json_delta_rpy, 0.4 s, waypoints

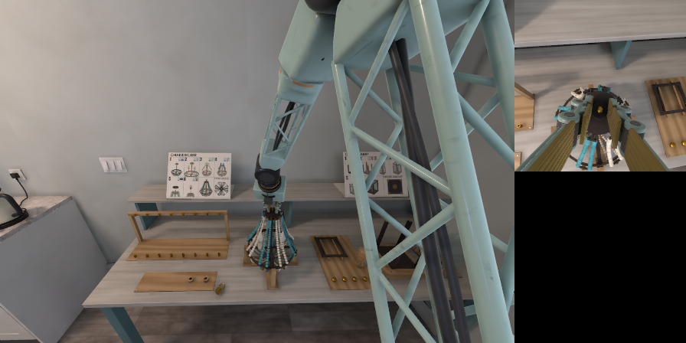R 768 124 383, 49 -13 -86, -25 -97 0, 27. Base. Camera 72 209 907, 91 -1 -42, -1 -100 0

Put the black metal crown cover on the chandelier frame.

{"arm": {"position": {"x": -1.5, "y": 0.5, "z": 2.7}, "rotation": {"roll": 0.0, "pitch": -0.1, "yaw": 0.0}, "grip": 0.22}, "base": {"forward": 0.0, "left": 0.1, "turn_left": 0.0}}
